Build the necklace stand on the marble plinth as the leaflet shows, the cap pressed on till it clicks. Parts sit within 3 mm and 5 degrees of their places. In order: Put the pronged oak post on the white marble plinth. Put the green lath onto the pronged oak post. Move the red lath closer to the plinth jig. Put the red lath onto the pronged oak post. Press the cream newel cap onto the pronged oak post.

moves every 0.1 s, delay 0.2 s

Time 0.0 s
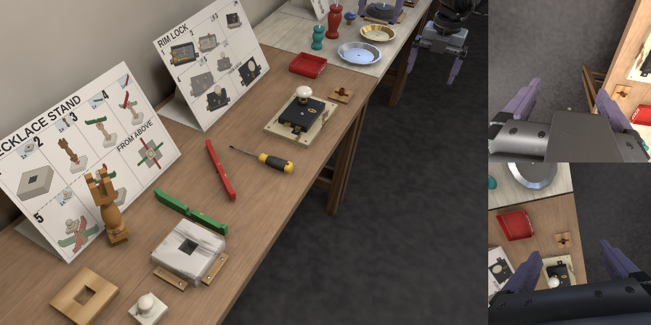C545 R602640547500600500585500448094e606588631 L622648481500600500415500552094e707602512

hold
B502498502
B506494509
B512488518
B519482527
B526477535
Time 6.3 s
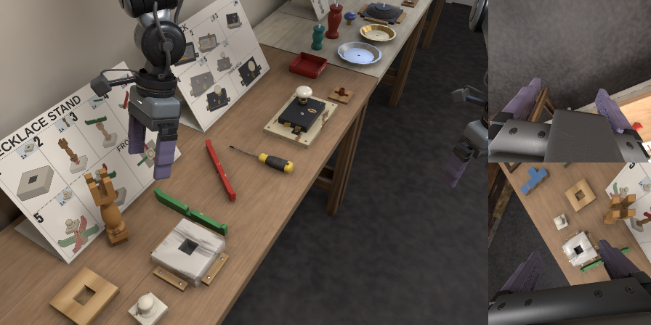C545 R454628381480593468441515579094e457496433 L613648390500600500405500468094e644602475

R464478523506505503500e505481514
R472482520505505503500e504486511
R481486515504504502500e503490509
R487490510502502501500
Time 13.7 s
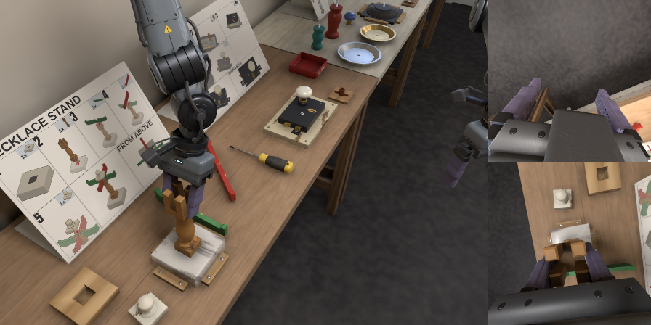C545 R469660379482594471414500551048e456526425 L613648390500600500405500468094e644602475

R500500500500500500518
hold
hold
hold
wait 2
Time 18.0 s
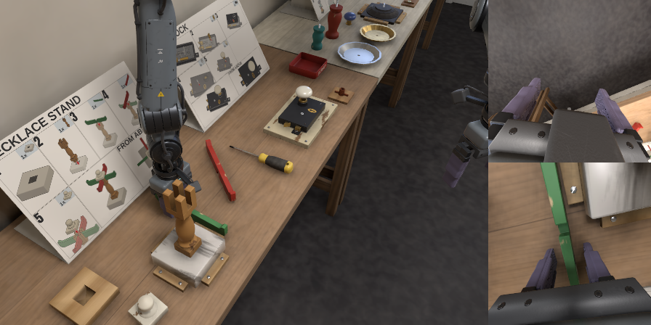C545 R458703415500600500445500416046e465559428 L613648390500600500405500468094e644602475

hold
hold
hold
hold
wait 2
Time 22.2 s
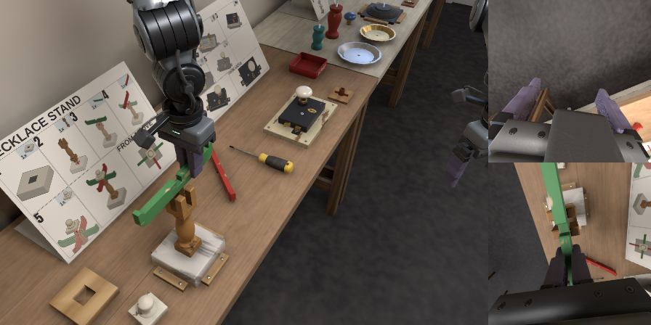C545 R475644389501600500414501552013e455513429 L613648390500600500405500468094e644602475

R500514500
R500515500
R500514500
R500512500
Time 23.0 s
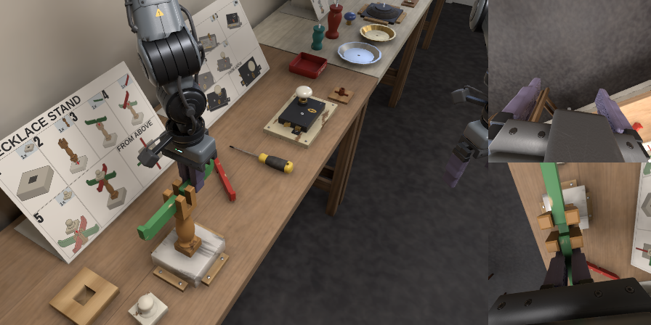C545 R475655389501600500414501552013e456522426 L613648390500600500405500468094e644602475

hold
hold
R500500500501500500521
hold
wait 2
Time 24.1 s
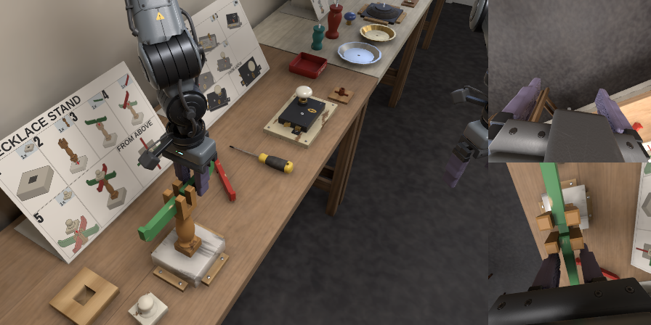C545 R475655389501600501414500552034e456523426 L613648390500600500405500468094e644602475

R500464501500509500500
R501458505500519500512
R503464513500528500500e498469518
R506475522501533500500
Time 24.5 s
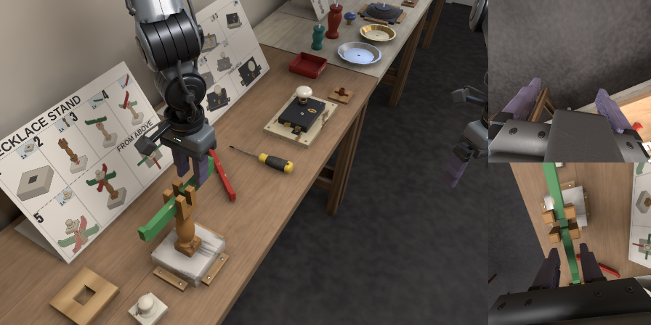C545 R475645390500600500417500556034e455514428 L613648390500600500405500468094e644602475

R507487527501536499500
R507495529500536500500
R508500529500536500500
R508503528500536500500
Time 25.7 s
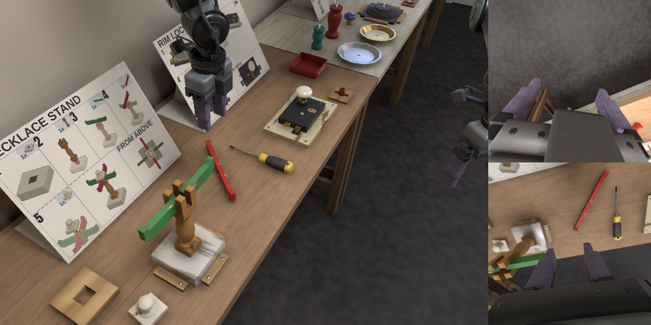C545 R484638422500600500559500581046e455500439 L613648390500600500405500468094e644602475

R507519519500526500500
R503518510500518500500
R501511503500509500500
hold
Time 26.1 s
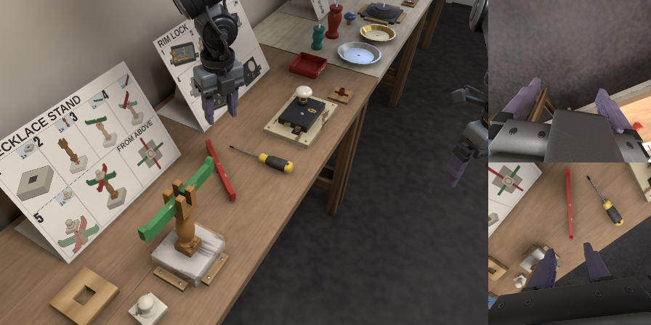C545 R488645433500600500590500543046e454507436 L614648390500600500405500468094e644602475

hold
hold
R500500500
R500503500e499503503 L500503500e500504500
R500509500e499509503 L500509500e500509500
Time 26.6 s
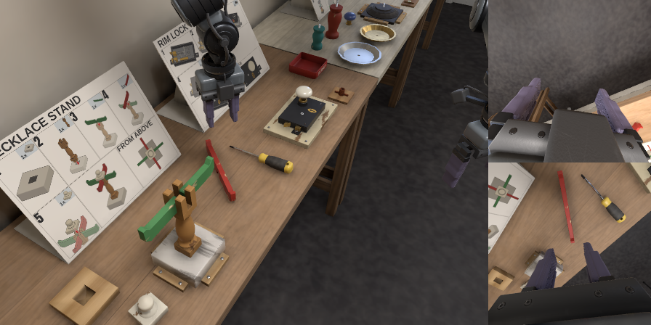C545 R488648434500600500593500536046e454510435 L613648390500600500405500468094e644602475

R500515501e500515502 L500515500e500515500
R500520500e500520500 L500520500e500519500
R500525500e500524498 L500525500e500521501
R500524500e500524498 L500525500e500521501
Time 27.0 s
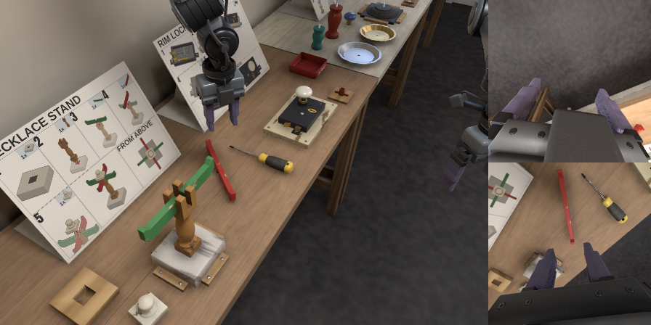C545 R488652434500600500593500536046e454514436 L613652390500600500405500468094e644606475

R500522501e500522499 L500523501e500520500
R500519500e500519500 L500519500e500520500
R500519500e500519500 L500519500e500520500
R500520500e500520500 L500519500e500520500
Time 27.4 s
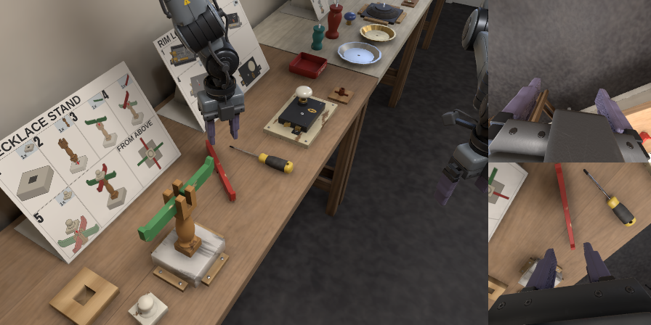C545 R488663434500600500593500536046e454524435 L613663390500600500405500468094e644615475

R501520500e500520500 L500520500e500520500
R501520500e500520500 L500520500e500520500
R500519500e500519501 L500519500e500520500
R500520500e500520500 L500520500e500520500
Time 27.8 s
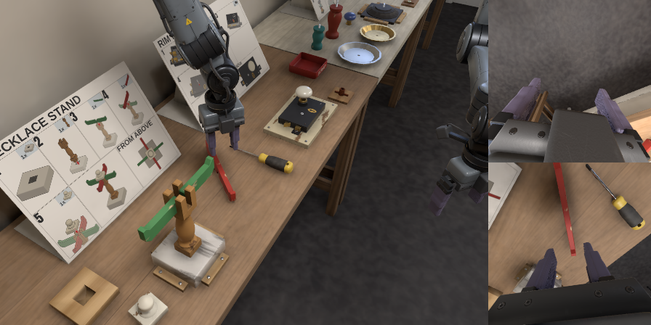C545 R488672434500600500593500536046e454533435 L613672390500600500405500468094e644624475

R500520500e500520500 L500520500e500520500
R500520500e500519500 L500520500e500520500
R500519500e500519500 L500519500e500520500
R500517500e500517502 L500517500e500520500
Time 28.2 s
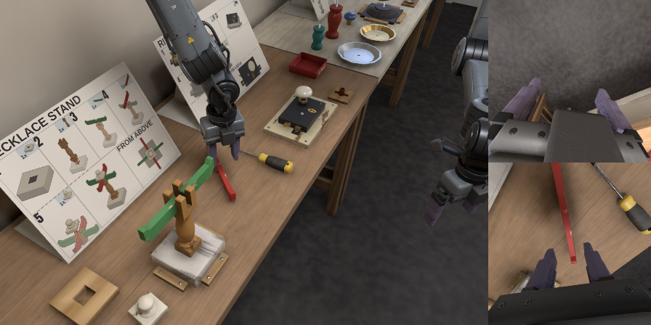C545 R488681434500600500593500536046e454542435 L613681390500600500405500468094e644633475

R500512500e500512504 L500512500e500518499
hold
hold
hold
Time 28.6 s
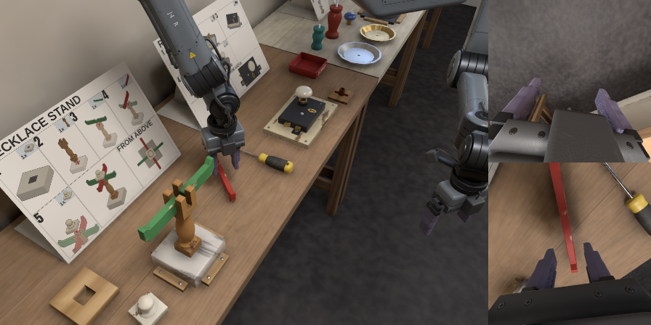C545 R488688434500600500593500536046e454549436 L614688390500600500405500468094e644642475

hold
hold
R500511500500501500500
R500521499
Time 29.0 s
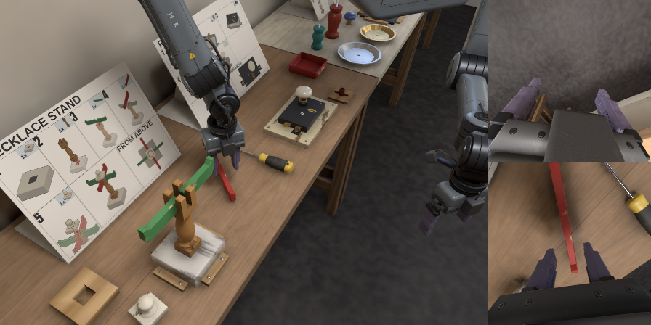C545 R488688434500600500593500536046e454549436 L613688390500600500405500468094e644642475

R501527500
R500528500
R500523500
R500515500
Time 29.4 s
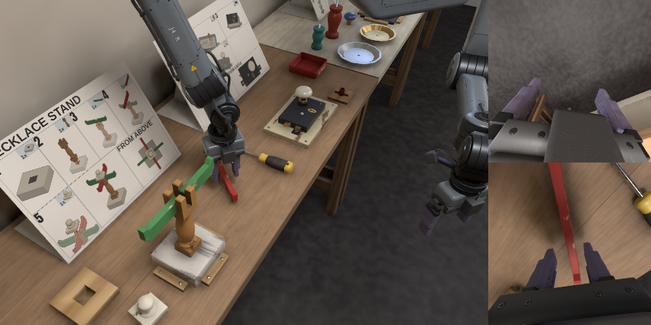C545 R488696434500600500594500535046e454557432 L613688390500600500405500468094e644642475

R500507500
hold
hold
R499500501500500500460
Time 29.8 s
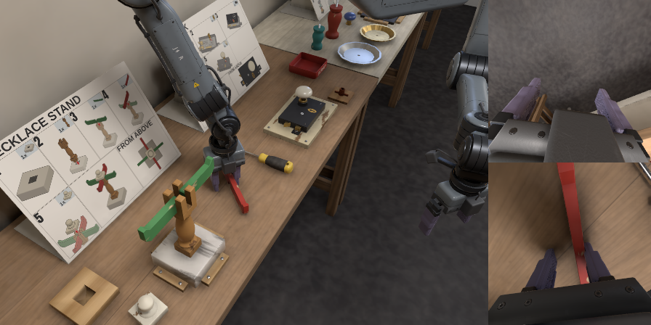C545 R488703434500600500594500535046e455564430 L614688390500600500405500468094e644642475

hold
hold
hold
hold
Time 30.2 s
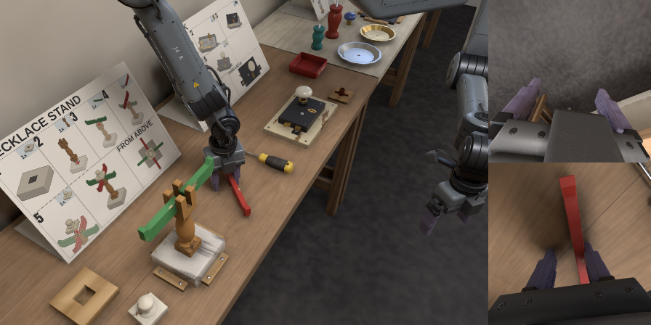C545 R488703434500600500594500535046e455564430 L613688390500600500405500468094e644642475

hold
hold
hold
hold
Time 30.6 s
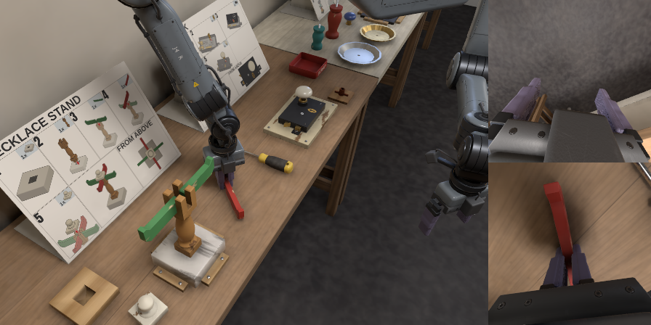C545 R488703434500600500594500535014e455564430 L613688390500600500405500468094e644642475

hold
R501489499
R501476499
R499463499500498500500
R499453498500495500500
R499449496500493500500
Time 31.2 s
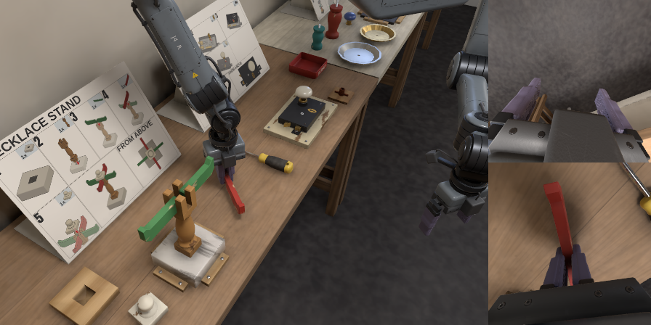C545 R488696434500600500593500536014e454559431 L614688390500600500405500468094e644642475

R500449493500492500500
R500449490500490500500e509452528
R500451487500490499500
R500464488501492499500
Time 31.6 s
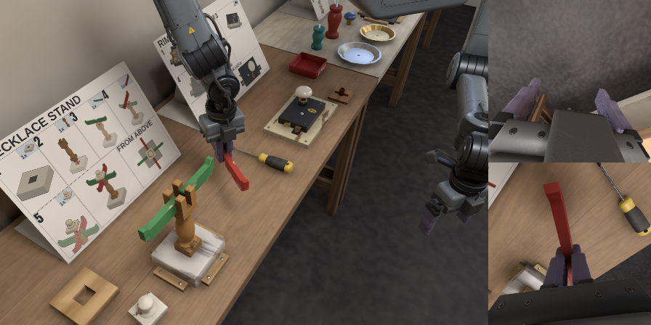C545 R488673432500600500589500546014e455538441 L613688390500600500405500468094e644642475

R500477490501494500500
R500483490500496500500
R500484491500496500500e504490510
R499484490500496500500e498502525
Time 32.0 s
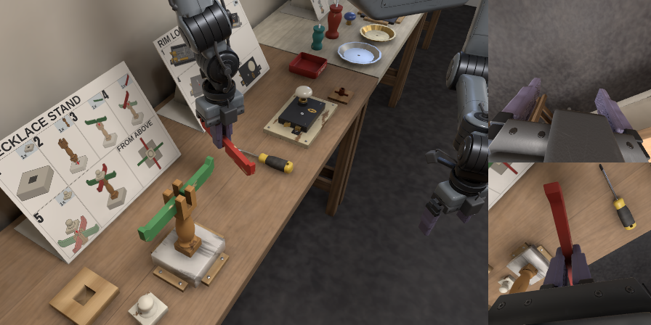C545 R488658427500600501583500556014e459523449 L613688390500600500405500468094e644643475

R499479483500494500500e492514537
R500470473500491500500e495511525
R498468463500489500500e499503502
R497472456500488500500e498504487
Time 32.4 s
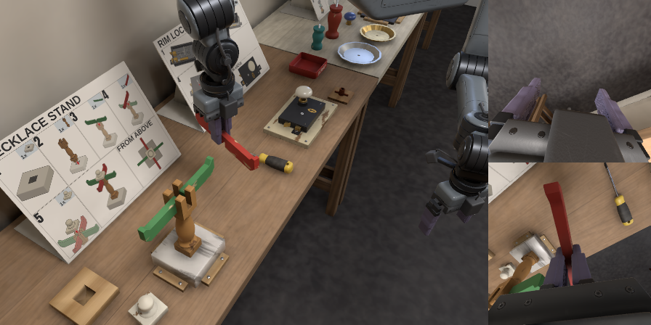C545 R488649421500600500578500563014e459524460 L613688391500600500405500468094e644642475

R495479452500488500500e497505476
R493486450500489500500e497508469
R491492449500490500500
R488497449500490500500
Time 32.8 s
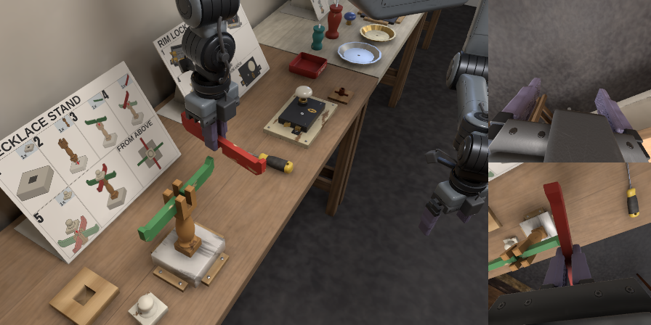C545 R486638401500600500565500576014e458525456 L613688390500600500405500468094e644642475

R486502453499491500500
R487507460499494500500
R490511473500496501500
R495515487
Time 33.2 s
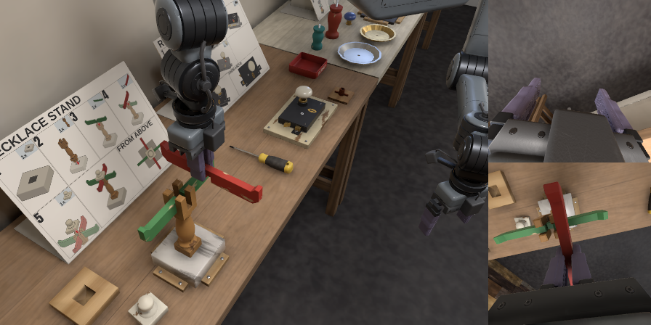C545 R481637379501600500554499584014e456533442 L613688390500600500405500468094e644643475

R498512496
R499506500
hold
hold
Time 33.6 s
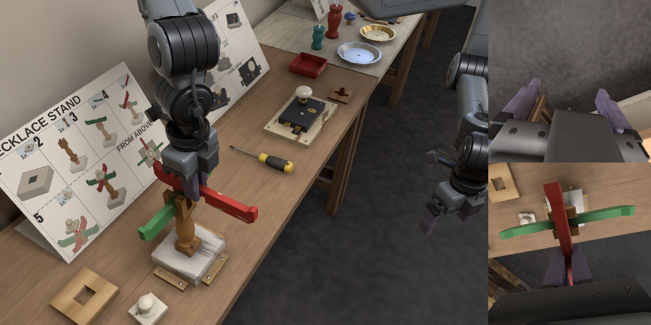C545 R479643374500600501552499585014e456540435 L614688390500600500405500468094e644643475

hold
R500495511
R499491523
R500487536
R503485546
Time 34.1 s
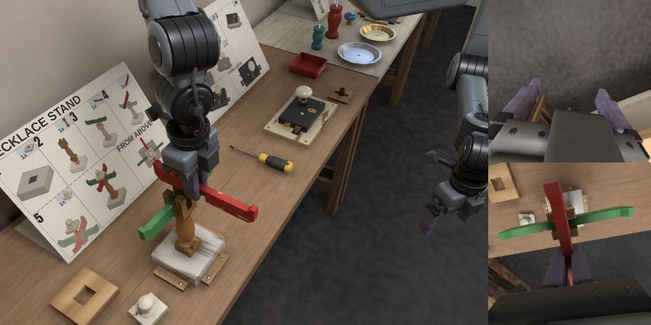C545 R479642376500600501552500585014e456538437 L614688390500600500405500468094e644643475

R505491550
R505500552500499499500
R503510551
R499520549
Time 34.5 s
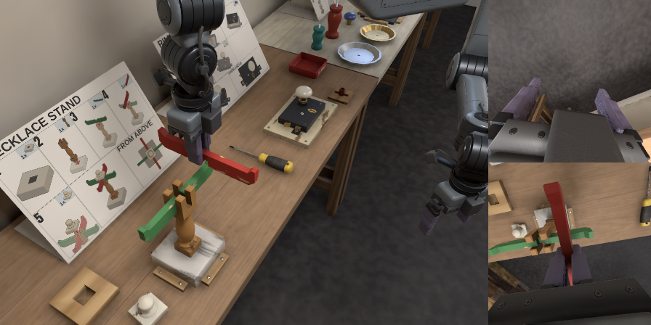C545 R480637395499600500552500585014e458525452 L613688390500600500405500468094e644643475

R495528543
R492534538
R490540533e492515501
R489544528
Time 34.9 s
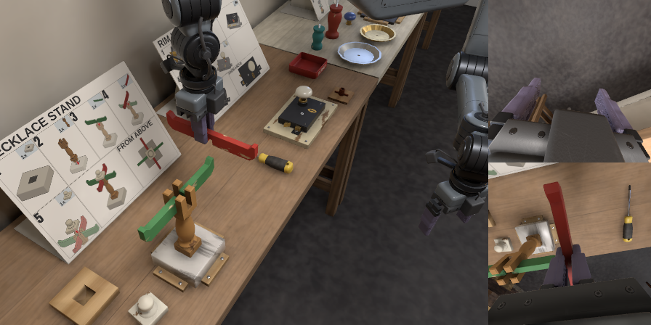C545 R479645416500600500551500586014e461520463 L613688390500600500405500468094e644643475

R489547522
R490549518
R492550513
R493550509
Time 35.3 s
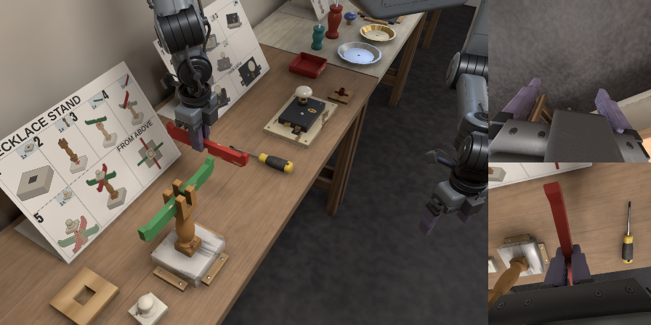C545 R475665429500600500551499586014e457529460 L613688390500600500405500468094e644642475

R496551506e493542470
R498549504
R499540502
R499529501
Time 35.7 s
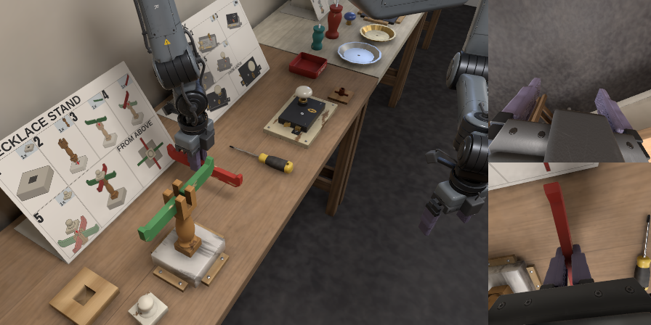C545 R472688433500600500551499586014e452546447 L613688390500600500405500468094e644642475

R499518500
R500511500500501500525
hold
R500501500
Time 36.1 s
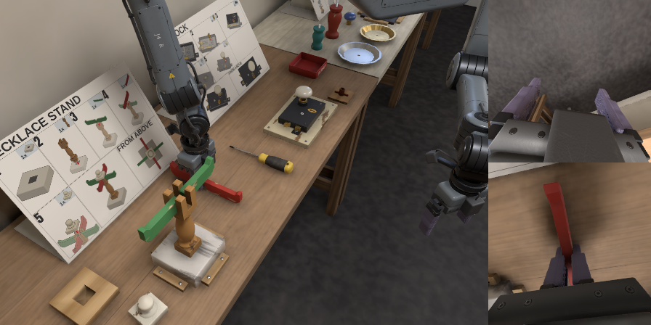C545 R471702434500600500551500586014e453558436 L614688390500600500405500468094e644642475

hold
hold
hold
L500500500
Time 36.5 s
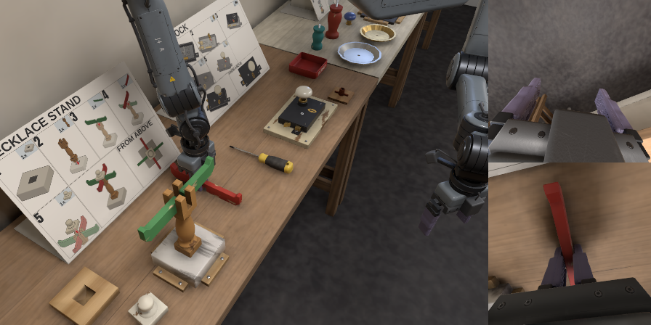C545 R471703434500600500552500585025e453559435 L613688390500600500405500468094e644642475

hold
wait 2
R511498493
R522497487
R526498484
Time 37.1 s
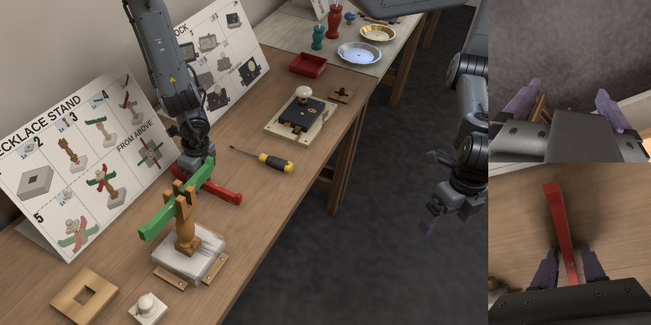C545 R471703434500600500552500585039e453559435 L613688390500600500405500468094e644642475

R524500485
R518501488
R512501493
hold
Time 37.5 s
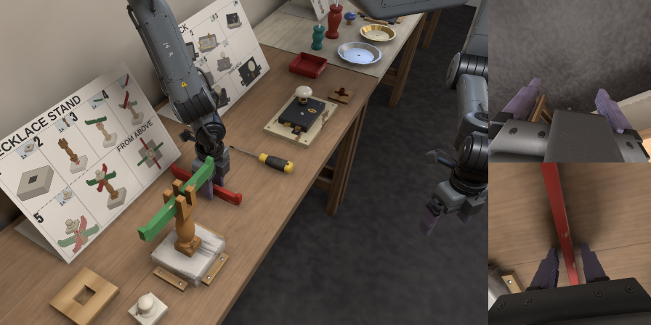C545 R482702427500600500552500585039e454562433 L614688390500600500405500468094e644642475

hold
R500500500
R500500500500500500468
hold
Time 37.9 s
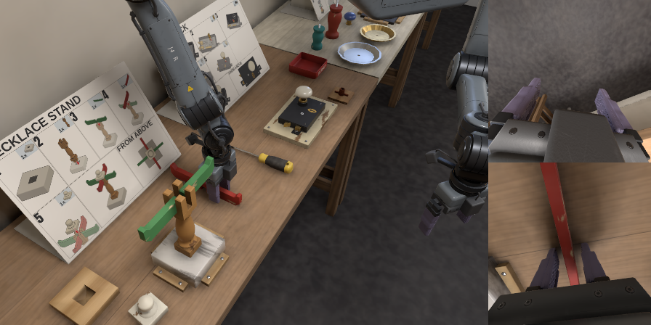C545 R485703426500600500552500585039e454563432 L613688390500600500405500468094e644642475

hold
hold
hold
hold
hold
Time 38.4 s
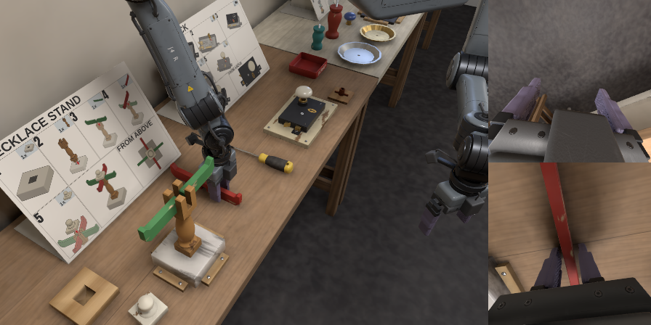C545 R485703426500600500552500586023e454563431 L613688390500600500405500468094e644642475

hold
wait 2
R500490500
R500477500
R500464500
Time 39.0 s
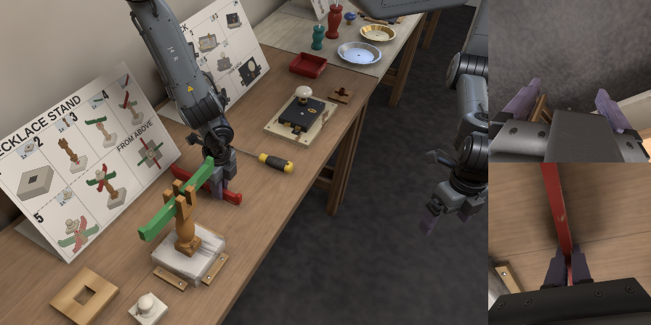C545 R485702426500600500552500586013e454563432 L614688390500600500405500468094e644642475

R500455499
R501450498
R502449497
R502449496
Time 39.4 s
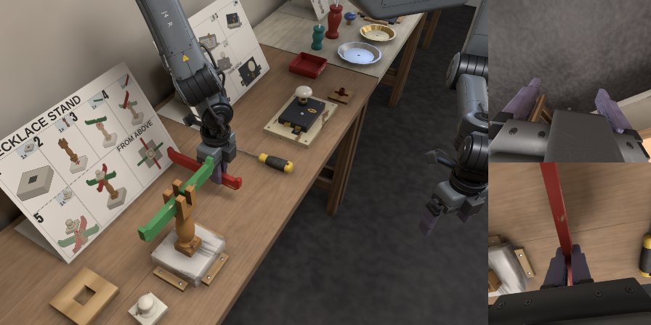C545 R485685425500600500552500585013e452551442 L613688390500600500405500468094e644642475

R503450494
R504451490
R504452485
R503455477
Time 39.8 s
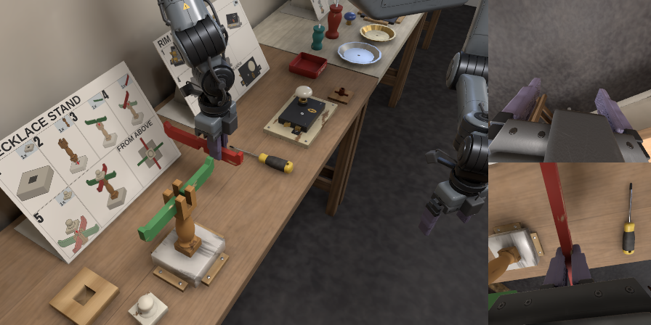C545 R486662423500600500552500586013e454535457 L613688391500600500405500468094e644642475

R502460470500500500500
R501468462e498503492
R499476456
R495483452
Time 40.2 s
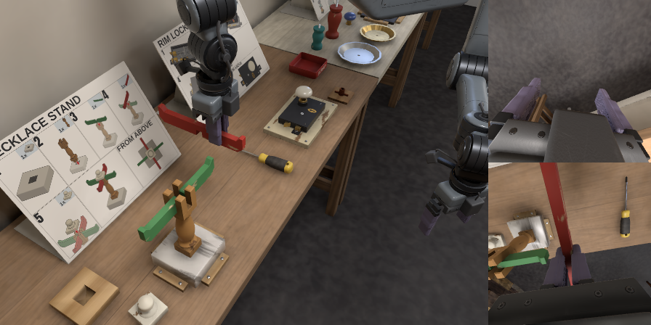C545 R487643412500600500552500586013e458527462 L613688390500600500405500468094e644642475

R492490450
R490496449
R488500451
R488504459
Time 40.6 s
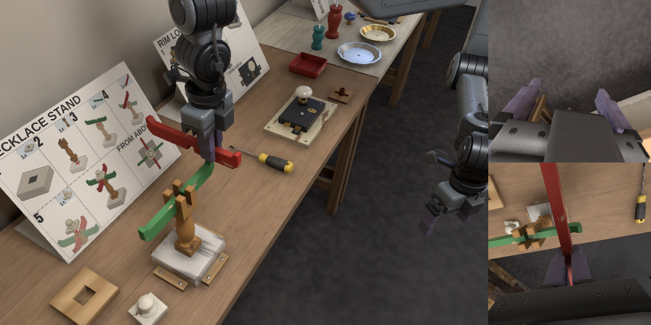C545 R484637391501600500552500586013e455533452 L613688390500600500405500468094e644642475

R489508469
R493511482
R497513493
R499509499
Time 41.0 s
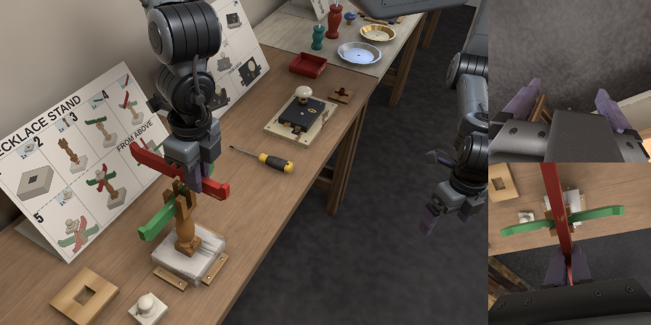C545 R480639375501600500552499586013e454542439 L614688390500600500405500468094e644642475

hold
hold
hold
hold
R500501500500499500500
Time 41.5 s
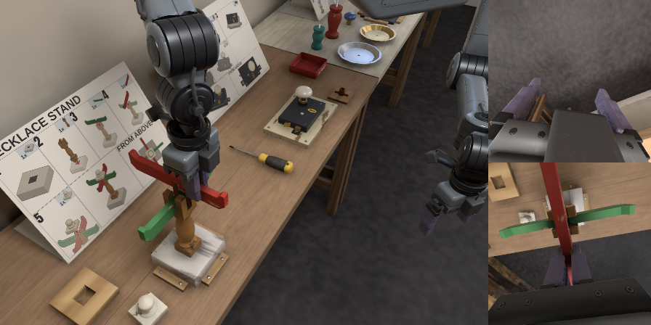C545 R479642374500600500552500586013e454544437 L613688390500600500405500468094e644642475

R500503500
R500505500
R500506500
R500506500
R500505500
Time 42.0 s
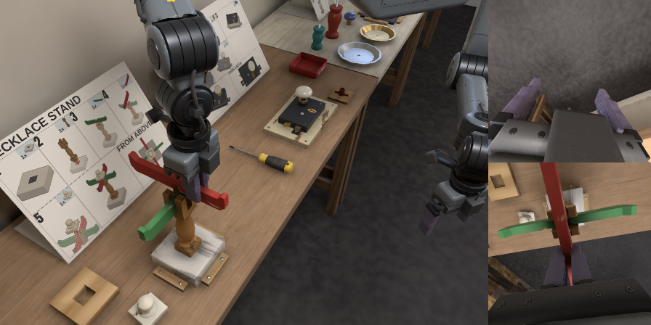C545 R479643374500600500551500586013e454544436 L613688390500600500405500468094e644642475

R500505500
R500505500
R500505500
R500505500
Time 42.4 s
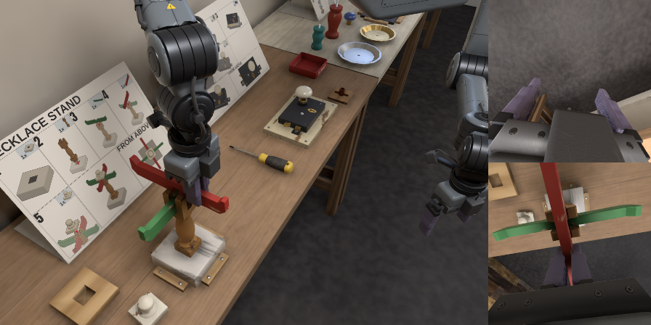C545 R479646374500600500551500586013e454545436 L613688390500600500405500468094e644642475

R500505500
R500505500
R500505500
R500505500
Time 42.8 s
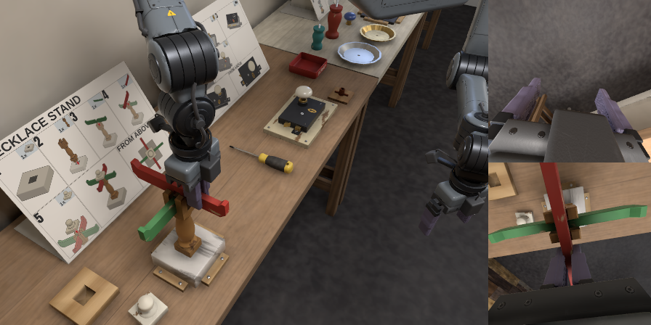C545 R479648374500600500551500586013e455546435 L613688390500600500405500468094e644642475

R500505500
R500506500
R500506500
R500505500
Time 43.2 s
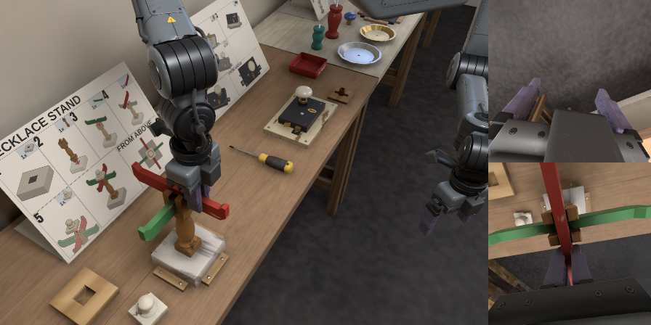C545 R479651374500600500551500586013e455547434 L613688390500600500405500468094e644642475

R500504500
R500505500
R500505500
R500505500
